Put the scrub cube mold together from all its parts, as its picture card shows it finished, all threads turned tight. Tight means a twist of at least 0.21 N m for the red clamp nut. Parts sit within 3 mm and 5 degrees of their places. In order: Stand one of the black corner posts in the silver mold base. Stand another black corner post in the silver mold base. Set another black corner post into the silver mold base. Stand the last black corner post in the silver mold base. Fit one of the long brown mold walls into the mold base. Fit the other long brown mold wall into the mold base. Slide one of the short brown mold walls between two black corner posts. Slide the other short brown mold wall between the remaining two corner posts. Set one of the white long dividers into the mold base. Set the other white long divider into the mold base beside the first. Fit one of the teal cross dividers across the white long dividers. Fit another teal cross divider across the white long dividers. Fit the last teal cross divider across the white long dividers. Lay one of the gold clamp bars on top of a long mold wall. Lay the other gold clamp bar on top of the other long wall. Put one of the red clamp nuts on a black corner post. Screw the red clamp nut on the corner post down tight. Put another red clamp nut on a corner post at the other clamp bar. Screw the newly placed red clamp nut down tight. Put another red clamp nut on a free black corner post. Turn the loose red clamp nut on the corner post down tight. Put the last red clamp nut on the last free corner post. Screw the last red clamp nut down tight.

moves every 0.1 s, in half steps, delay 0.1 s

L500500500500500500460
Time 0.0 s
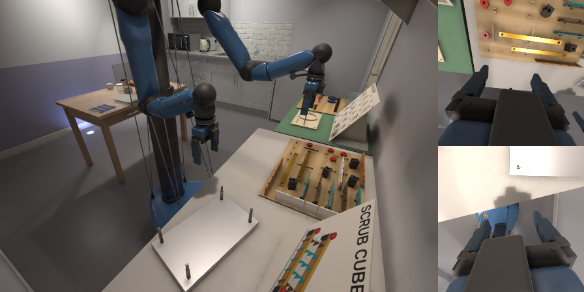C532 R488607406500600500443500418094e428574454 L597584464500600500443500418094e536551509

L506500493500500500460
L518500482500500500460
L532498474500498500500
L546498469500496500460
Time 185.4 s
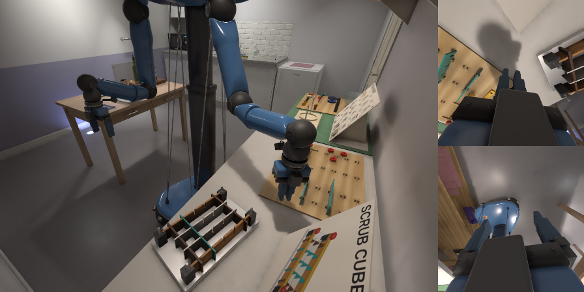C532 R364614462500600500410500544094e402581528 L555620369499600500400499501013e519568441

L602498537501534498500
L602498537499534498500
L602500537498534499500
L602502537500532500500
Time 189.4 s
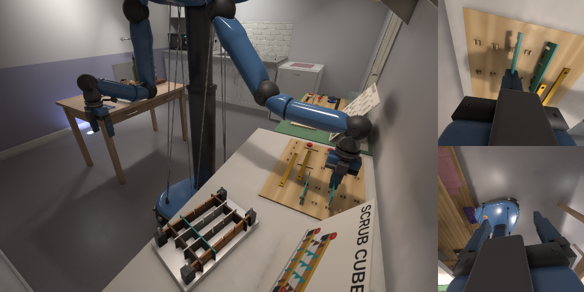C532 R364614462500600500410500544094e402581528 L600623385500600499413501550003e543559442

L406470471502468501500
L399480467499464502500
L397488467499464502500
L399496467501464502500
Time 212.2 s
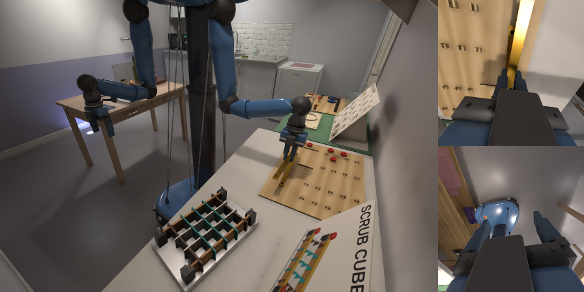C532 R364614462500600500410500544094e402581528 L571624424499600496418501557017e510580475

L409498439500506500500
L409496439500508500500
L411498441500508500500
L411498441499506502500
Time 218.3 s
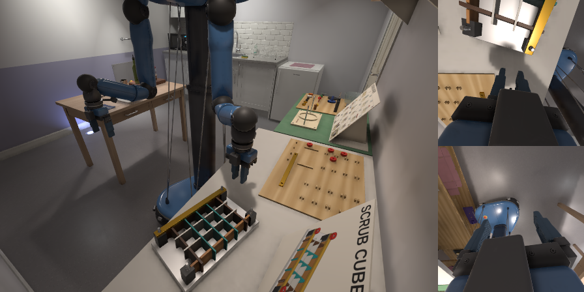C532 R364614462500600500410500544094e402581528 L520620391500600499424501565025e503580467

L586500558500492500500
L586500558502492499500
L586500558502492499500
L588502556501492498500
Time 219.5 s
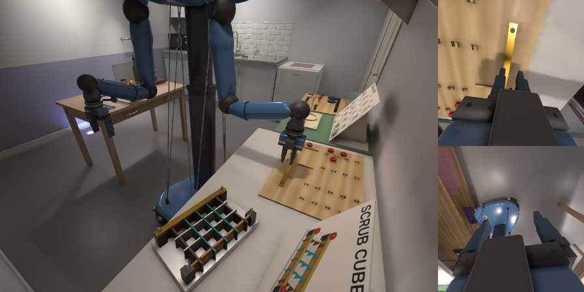C532 R364614462500600500410500544094e402581528 L574629427499600500414500552025e510580475

L518546509
L507530504
L502516501
hold
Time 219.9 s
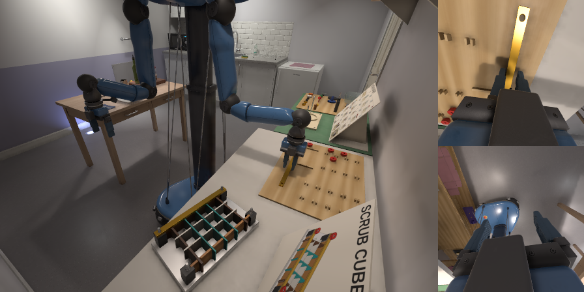C532 R364614462500600500410500544094e402581528 L577638430500600500414500551025e512580475

L501502498
hold
hold
L500506500
L502514501
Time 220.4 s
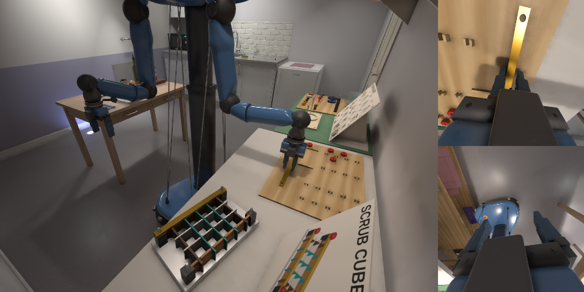C532 R364614462500600500410500544094e402581528 L577638429500600500414500551025e512580475

L501516502
L500514500
L500510500500502500500
L500506500
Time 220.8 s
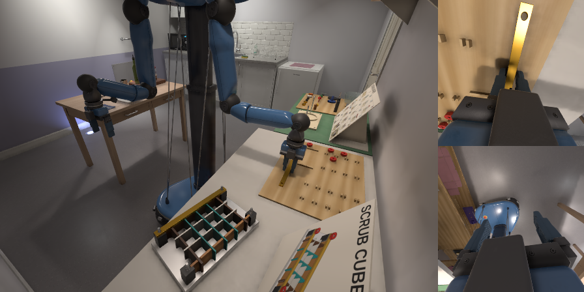C532 R364614462500600500410500544094e402581528 L578642429500600500414500551025e512580475

hold
hold
L500500500500500500475
hold
hold
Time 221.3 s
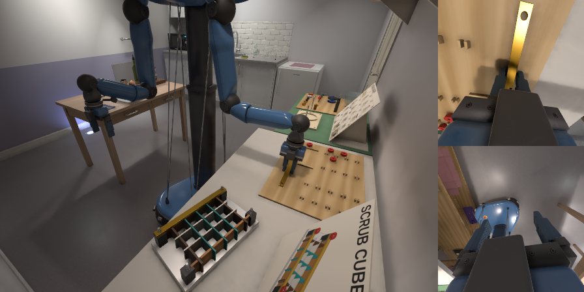C532 R364614462500600500410500544094e402581528 L578642429500600500414500552025e512580475

hold
hold
hold
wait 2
L497486495
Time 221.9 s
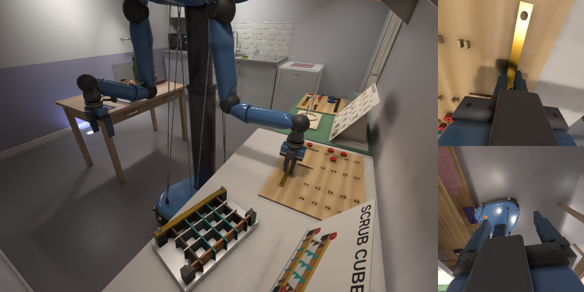C532 R364614462500600500410500544094e402581528 L578642429500600500414500552017e512580475

L491472489
L475462472
L459458453500502500500
L446462435500506500500
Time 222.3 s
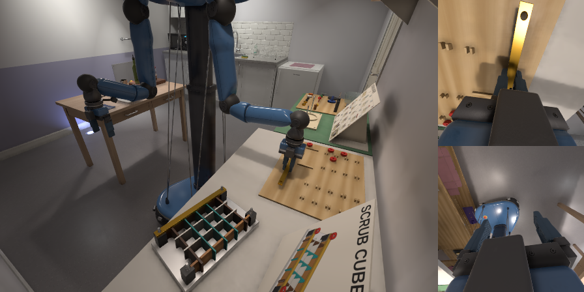C532 R364614462500600500410500544094e402581528 L574636425500600500414501552017e511580475

L440466427499508502500
L438470424499506502500
L437472422500506500500
L437472422500508500500
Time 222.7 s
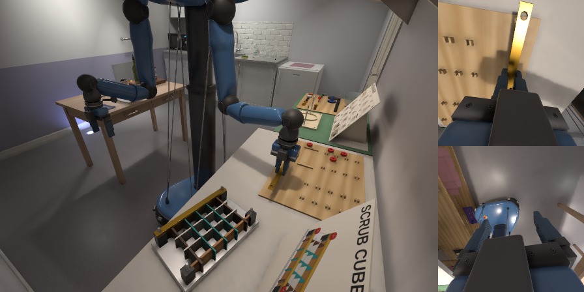C532 R364614462500600500410500544094e402581528 L560629409500600500417500556017e510580471

L436472424499506502500
L436472424499506502500
L436472424498508499500
L436472424498508499500
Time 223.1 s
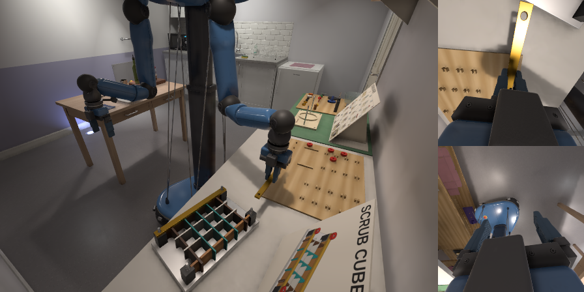C532 R364614462500600500410500544094e402581528 L546623392500600500420500560017e511578463

L436472424499506502500
L437472422499506502500
L436472424500506500500
L436472424500506500500
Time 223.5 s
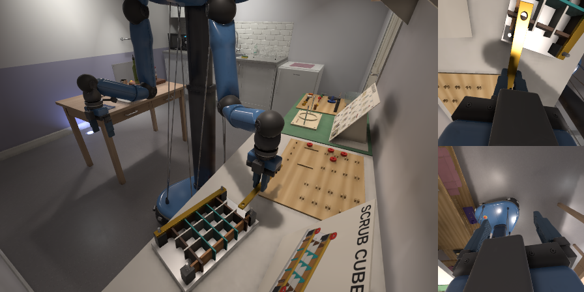C532 R364614462500600500410500544094e402581528 L532617375500600500423500564017e510575452

L436472424500508500500
L436470424498508499500
L436470424498506499500
L436472424499506502500
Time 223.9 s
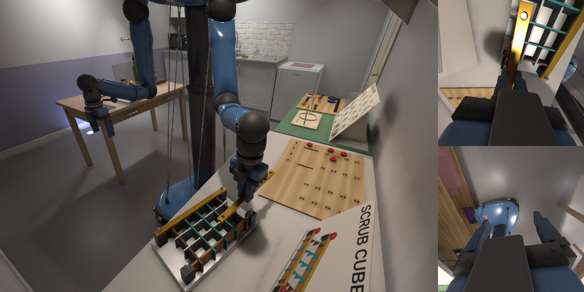C532 R364614462500600500410500544094e402581528 L517611358501600500427501568017e507569437

L438472424499506502500
L442472427498506499500
L446474435498506499500
L458480451
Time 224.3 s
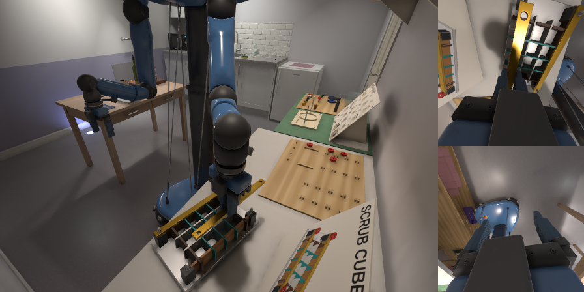C532 R364614462500600500410500544094e402581528 L505606343501600500430501571017e502558422

L472486467500502500500
L487492486
L497496497
hold
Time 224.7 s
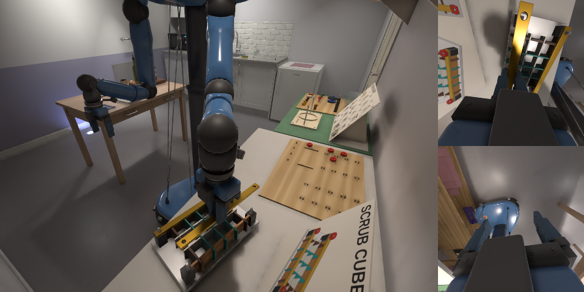C532 R364614462500600500410500544094e402581528 L498603335501600500431501573017e499550415

hold
hold
R500510500e500510500 L500508500e500510500
R500526500e500526500 L500524500e500526500
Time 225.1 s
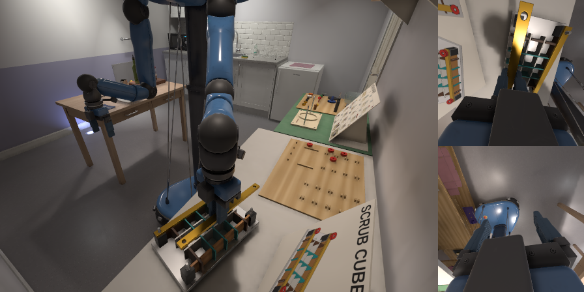C532 R364614462500600500410500544094e402581528 L499603335501600499431501573017e499551415

R499540502e500538500 L500538500e500540500
R500548500e501542502 L500548500e500544500
R500552500e501542502 L500552500e499544502
R500546500e501542502 L500544500e500542500
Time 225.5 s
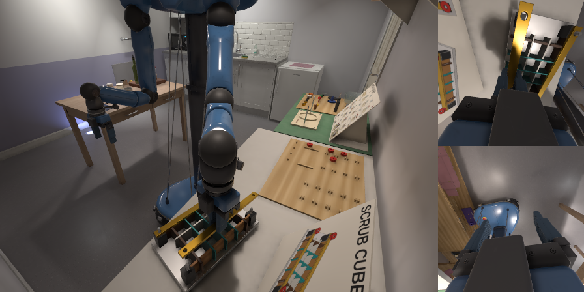C532 R364624462500600500410500544094e402589528 L499613335501600500431501573017e499558415

R499540502e500542500 L501538502e500542500
R500530500e499540498 L501528502e500542500
R500514500e497528495 L500514500e500528500
hold
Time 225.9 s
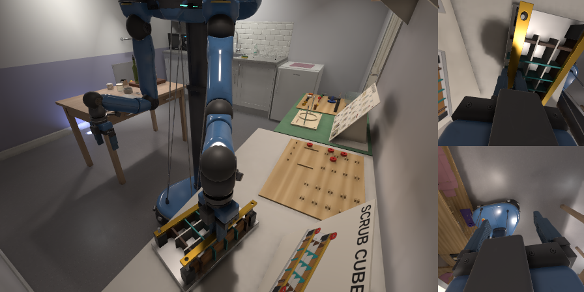C532 R364632462500600500410500544094e402598528 L499621335501600500431501573017e499567415

hold
hold
hold
hold
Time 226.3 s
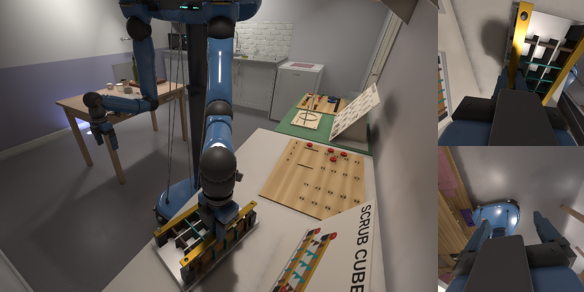C532 R364632462500600500410500544094e402599528 L499621335501600499431501573017e499568415

L501502502
L503506505
L503508505502500501500
L501506502
L500504500
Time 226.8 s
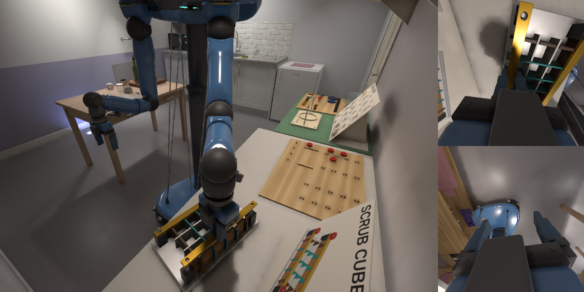C532 R364632462500600500410500544094e402599528 L499622336500600500431500573017e499569415

L500504500
L499504502
L499504502
L500506500
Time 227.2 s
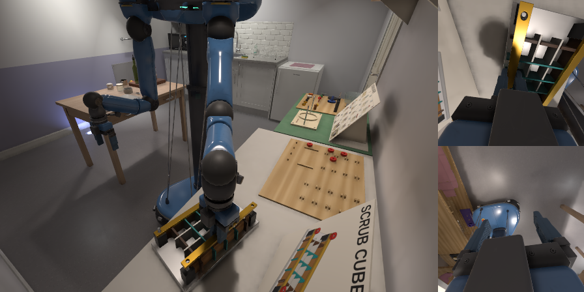C532 R364632462500600500410500544094e402599528 L499623336500600500431500573017e499569415

L500508500500500500500
L499514502
L499518502
L501502498
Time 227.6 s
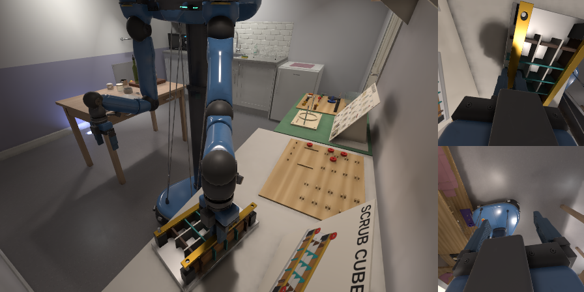C532 R364632462500600500410500544094e402599528 L499624336500600500431500573017e499569415

hold
L501502498
hold
hold
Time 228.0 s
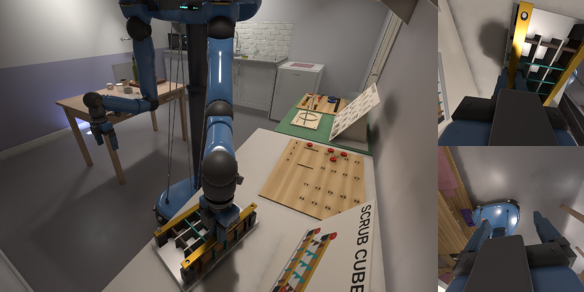C532 R364632462500600500410500544094e402599528 L499624335500600500431500573017e500569415

hold
L501492502
L501484502
L500484500
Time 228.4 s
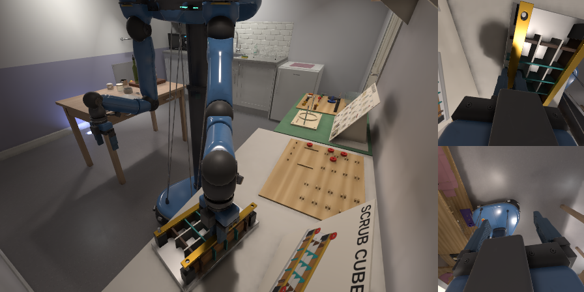C532 R364632462500600500410500544094e402599528 L499623336500600500431500573017e500569415

L500488500
hold
hold
hold
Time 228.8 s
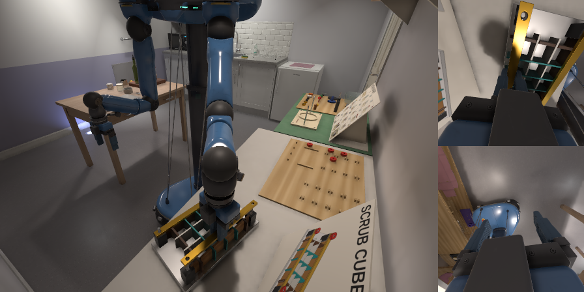C532 R364632462500600500410500544094e402599528 L499621336500600500431500573017e500569415

L500500500
L498504499
L498508499
L500506500
L500504500
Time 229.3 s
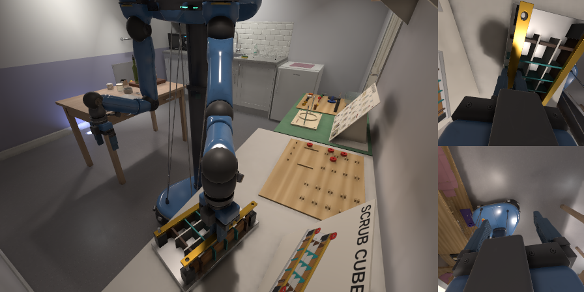C532 R364632462500600500410500544094e402599528 L499622335500600500431500573017e500569415

hold
L499504502
L499504502
L500506500
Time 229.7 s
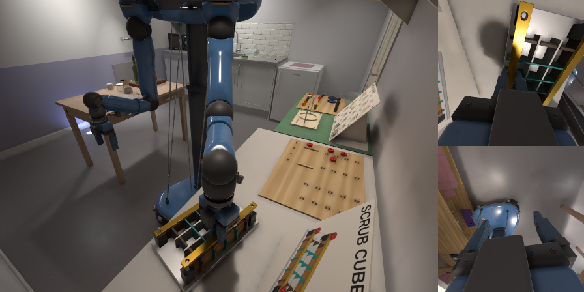C532 R364632462500600500410500544094e402599528 L499623335500600500431500573017e500569415

L500506500
L502510501
L501514502
L501520502
